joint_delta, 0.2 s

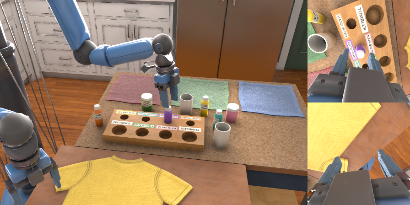R joints -12 18 86 0 -104 12, 533 -123 908, 0 0 -100, 0 -100 0, 94. L joints 29 11 99 4 -100 -18, 484 427 930, 18 3 -98, 17 -98 0, 50. Torso joints 761. Base. Camera 1111 -221 1541, -61 55 -57, 67 74 -1

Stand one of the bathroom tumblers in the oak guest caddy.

R499500500500500500500 L529522490496485536514 B500500500
